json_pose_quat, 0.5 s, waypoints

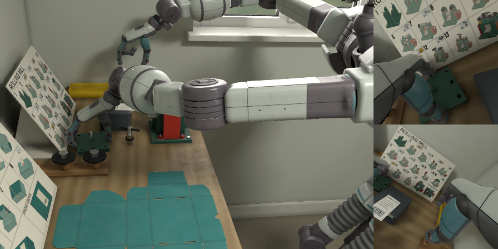R 876 -379 205, 13 4 -99, 96 26 14, 48, tips 21 11 153, 21 104 154, 8 54 93. L 944 -48 20, 0 1 -100, -90 -43 -1, 102, tips 21 1 154, 33 -121 155, 9 -121 155. Base. Camera 503 1159 758, 8 -88 -47, -99 -11 5
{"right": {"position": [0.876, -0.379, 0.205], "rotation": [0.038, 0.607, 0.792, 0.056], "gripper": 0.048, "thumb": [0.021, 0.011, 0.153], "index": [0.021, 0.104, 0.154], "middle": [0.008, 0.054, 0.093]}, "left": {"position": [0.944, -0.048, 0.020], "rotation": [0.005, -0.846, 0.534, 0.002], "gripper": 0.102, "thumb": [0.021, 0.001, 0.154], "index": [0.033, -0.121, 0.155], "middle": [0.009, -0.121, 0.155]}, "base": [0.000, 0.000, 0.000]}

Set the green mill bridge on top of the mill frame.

{"right": {"position": [0.876, -0.378, 0.206], "rotation": [0.039, 0.607, 0.792, 0.052], "gripper": 0.047}, "left": {"position": [0.938, -0.052, 0.021], "gripper": 0.087, "thumb": [0.023, -0.033, 0.154], "index": [0.032, -0.105, 0.157], "middle": [0.009, -0.105, 0.155]}}
